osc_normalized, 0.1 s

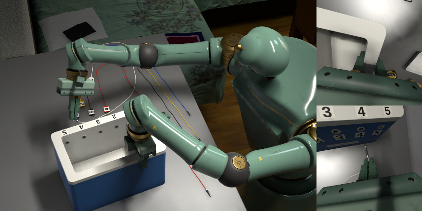R 756 -237 129, 33 41 -85, 94 -4 35, 1. L 631 37 142, -1 0 -100, 2 100 0, 25. Camera 978 896 1302, -30 -64 -71, -91 42 0

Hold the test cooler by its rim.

[0.000, 0.000, 0.000, 0.000, 0.000, 0.000, 1.00, 0.000, 0.000, 0.000, 0.000, 0.000, 0.000, 1.00]
